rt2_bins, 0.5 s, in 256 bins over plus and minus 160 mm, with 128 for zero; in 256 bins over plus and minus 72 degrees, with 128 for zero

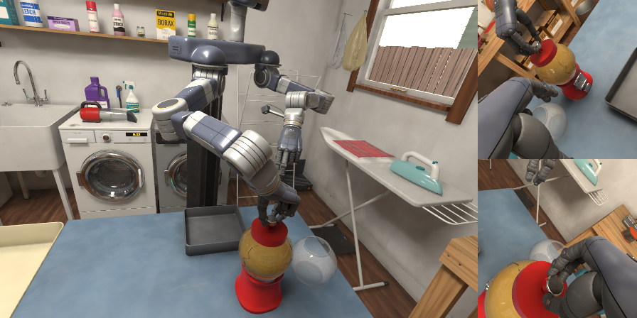R 531 -444 1089, 1 1 -100, 28 96 2, 21, tips 16 28 124, 24 63 126, 6 63 125, -10 42 56, -22 42 51. L 432 -206 1105, 0 0 -100, -38 93 0, 96, tips 15 12 123, 23 -106 124, 6 -106 125, -10 -40 67, -21 -39 59. Base. Camera 713 -892 1468, -50 75 -43, 81 58 9

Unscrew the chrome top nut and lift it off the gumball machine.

0 128 127 128 128 128 131 239 126 128 127 128 128 128 129 129 129 128 129 127 128 128 128 128 128 128 128 128 128 0 128 128 128 128 128 128 128 128 128 128 128 128 128 128 128 128 128 128
